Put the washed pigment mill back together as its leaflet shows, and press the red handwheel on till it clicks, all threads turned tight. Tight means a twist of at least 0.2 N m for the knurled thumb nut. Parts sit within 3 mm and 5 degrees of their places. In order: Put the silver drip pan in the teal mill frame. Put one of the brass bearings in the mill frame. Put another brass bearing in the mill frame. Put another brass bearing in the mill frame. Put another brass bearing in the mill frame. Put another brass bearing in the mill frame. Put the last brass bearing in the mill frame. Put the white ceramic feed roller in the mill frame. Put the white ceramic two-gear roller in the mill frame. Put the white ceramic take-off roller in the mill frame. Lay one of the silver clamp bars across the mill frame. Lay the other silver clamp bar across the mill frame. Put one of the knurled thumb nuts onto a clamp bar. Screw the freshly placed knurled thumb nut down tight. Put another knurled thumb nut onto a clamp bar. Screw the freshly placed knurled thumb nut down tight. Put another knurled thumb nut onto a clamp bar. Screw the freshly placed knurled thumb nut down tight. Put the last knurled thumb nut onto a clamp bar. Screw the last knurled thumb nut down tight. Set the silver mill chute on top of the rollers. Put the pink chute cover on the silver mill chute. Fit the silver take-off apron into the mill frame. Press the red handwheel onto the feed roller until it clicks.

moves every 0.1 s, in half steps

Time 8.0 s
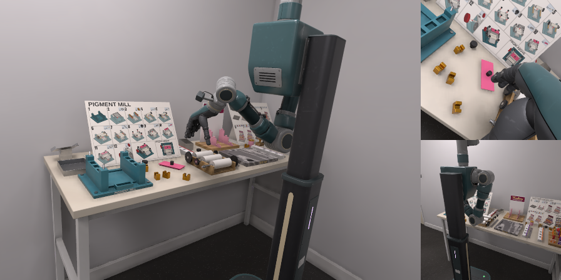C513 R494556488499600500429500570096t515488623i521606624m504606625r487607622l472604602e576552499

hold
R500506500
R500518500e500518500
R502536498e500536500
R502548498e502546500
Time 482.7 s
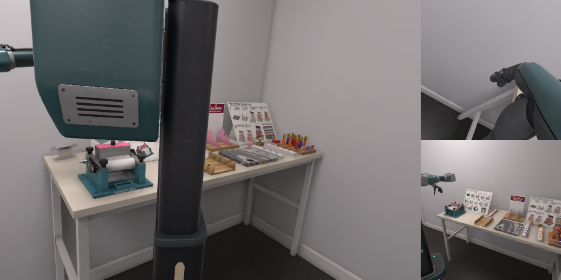C513 R334549432497600498440500580096t515488623i523606624m507606625r490541566l478539559e401489475

R516500599500538502500
R516498599500538500500
R516498599500540500500
R518498598502540502500
R518498598502538502500
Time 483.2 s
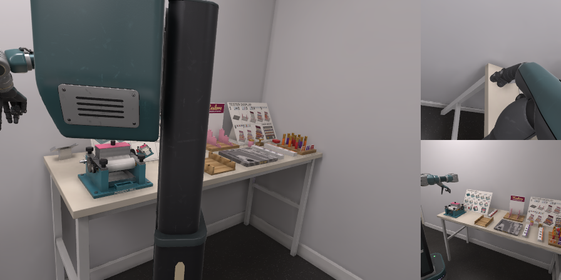C513 R337549456496600499468500595096t515488623i523606624m507606625r490541566l478539559e413490482

R516498599500538502500
R516498599500538502500
R516498599502540502500
R518498597502540502500
R516498597500538502500
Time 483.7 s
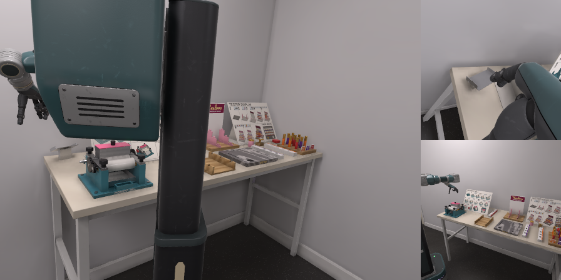C513 R342549485495600500507500600096t515488623i523606624m507606625r490541566l478539559e420489484

R516498599500538502500
R518496598502538502500
R518496597502538502500
R516498595502538502500e488496498
R515504591502536502500
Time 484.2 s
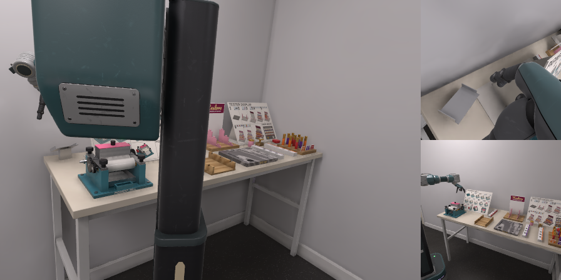C513 R345549511494600502540500592096t515488623i523606624m507606625r490541566l478539559e421489485

R514518577502530502500
R511538559502524502500
R509560537502514500500
R506576517502508500500e472510489
R507582505
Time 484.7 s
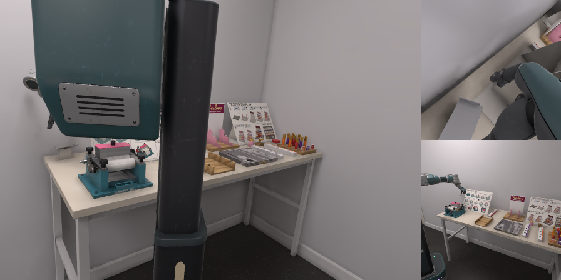C513 R347564522494600504554500584096t515488623i523606624m507606625r490541566l478539559e415491483

R502576500
R506566497
R504548498
R504522498
hold
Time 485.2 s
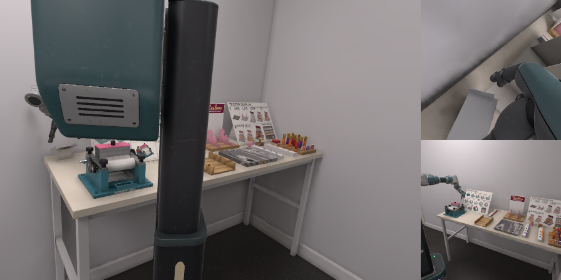C513 R347577522494600504554500584096t515488623i523606624m507606625r490541566l478539559e410495480

R504498498
R502498498
hold
hold
R503506494
R503516492498498500500
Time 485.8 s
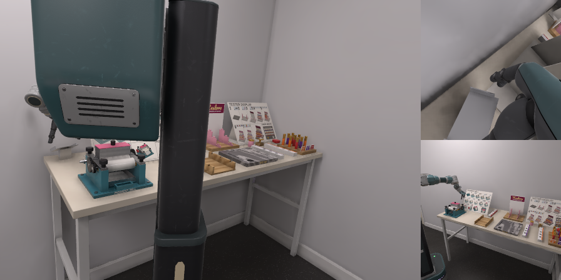C513 R347577522494600504554500584096t515488623i523606624m507606625r490541566l478539559e410495480

R503522494
R503522496
R504522498
R502520498
R504514498
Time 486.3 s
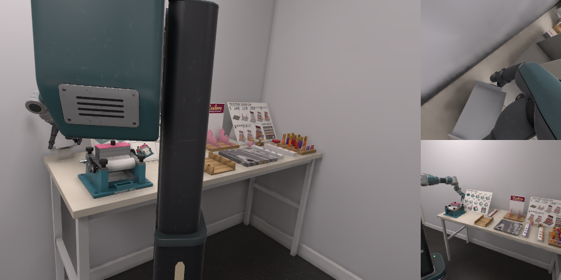C513 R347584521494600503553500585096t515488623i523606624m507606625r490541566l478539559e408497479

R502508498
R504504498
hold
hold
Rt500507502i500497501m500497500
Rt500510501i500495501m500495500
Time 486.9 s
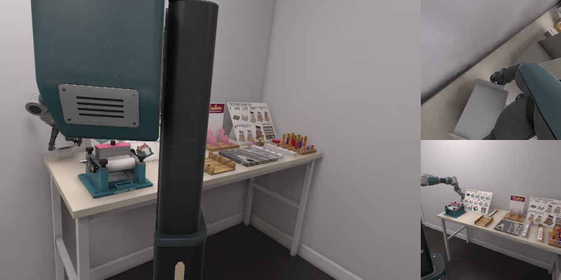C513 R347585521494600503553500585096t515489623i523605625m507606625r490541566l478539559e408498479

Rt500509501m500495500
Rt500501500i501500500m500495500
Rt500505501i500496501m500497500
Rt500516503i500492502m500493501r500500498l501500498
Rt500526503i499488503m500490501r500500497
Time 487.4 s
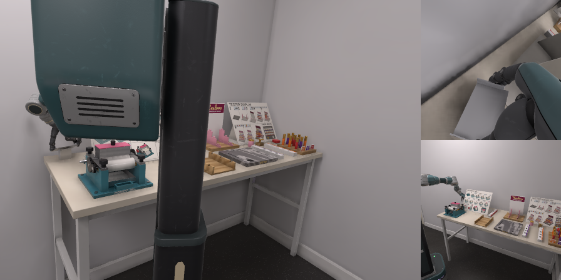C513 R347585521494600503553500585093t515494624i524602625m507601625r490541565l479539559e408498479

Rt501527503i499488503m500488501l501500497
Rt501526502i499486503m500487501r500500497
Rt501524501m500486500r500500497l500500498
Rl500500498
Rt501525501r500500497l500501498
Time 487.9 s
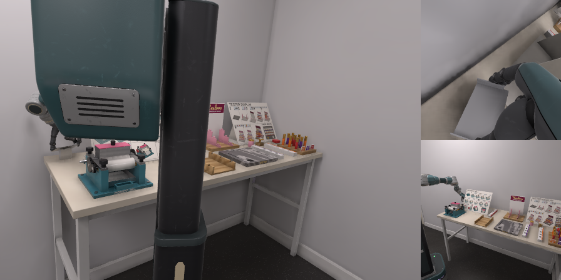C513 R347585521494600503553500585091t515495624i524602625m507601625r490540560l479539555e408498479

R502498498
R502496498r500501497l500501498
R504486498
R505476495
R512466486502496502500r499501498l500501498
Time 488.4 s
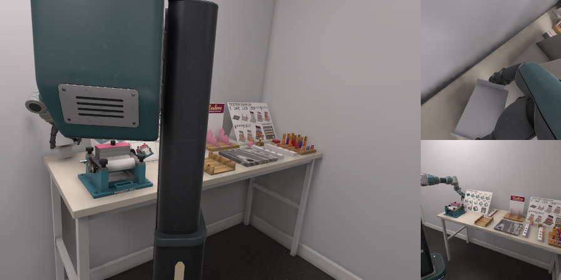C513 R347582521494600503553500585091t515495624i524602625m507601625r491541557l479541552e409497479

R521464473502492502500
R537470457502488502500
R549480443500484502500
R556490435500480504500
R556494433502480504500
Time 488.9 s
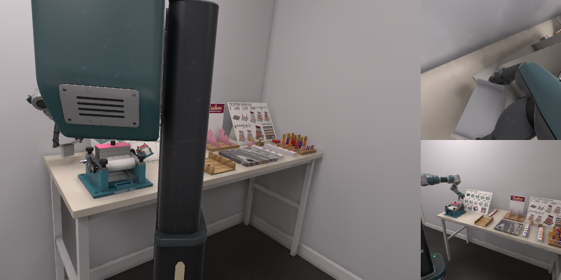C513 R356577510492600504543500590091t515495624i524602625m507601625r490542556l478541551e424492486

R545498444502484502500
R533498458500488502500
R517500478
hold
R502498498
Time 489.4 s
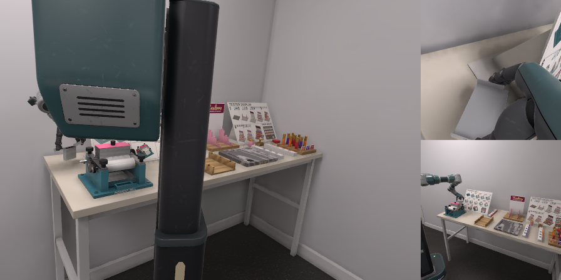C513 R363577501490599505534499594091t515495624i524602625m507601625r490542556l478541551e431490487

hold
R502498498
R504508498502498498500
R504520498503498496500
R502524498
R502522498
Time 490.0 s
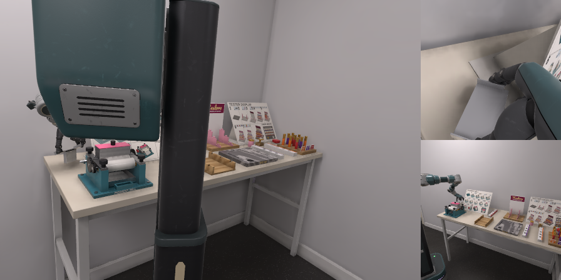C513 R363581501492599506534497594091t515495624i524602625m507601625r490542556l478541551e429491487

R504520498
R504518498
R502512500
R502508500t500519502i499490502m500490501r500501500
R502504498t500506501i500497501m500497500
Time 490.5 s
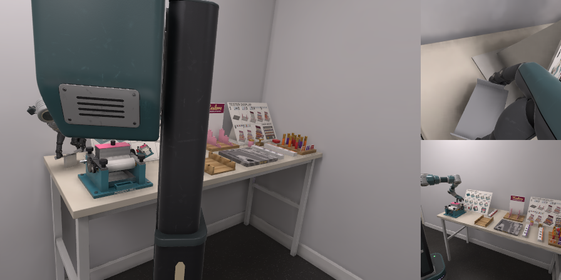C513 R363585501492599506534497594091t515495624i524602625m507601625r490542556l478541551e426492486

Rt500499500i500501500m500501500r500499500
Rt500499500i500501500m500501500r500499500
Rt500498500i500501500m500501500
Rt500498500i500501500m500502500
Rt500495499m500503500r500500501l500499501
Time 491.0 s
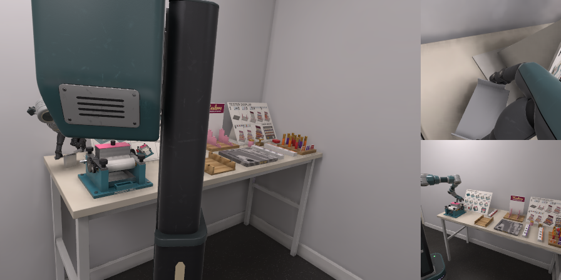C513 R363586501492599506534497594096t515491624i524605625m507604625r490541556l478541551e426492486

Rt500495498i500501499r500499504l501497503
Rt500497499i500501500r500501505l500498505
Rr500499506
Rl500500502
Rr500498503l500501503
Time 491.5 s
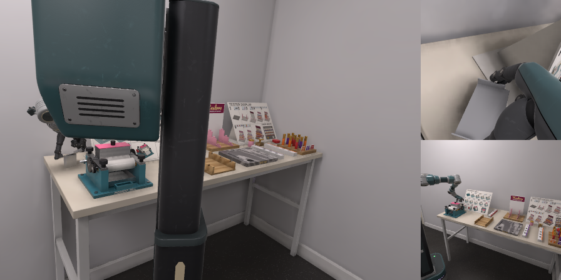C513 R363586501492599506534497594096t515487623i524606624m507606625r490540563l478539556e426492486

Rr500500502
Rr500500502
Rl501500501
Rr500500502
hold
Rl500499501
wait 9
R502490500
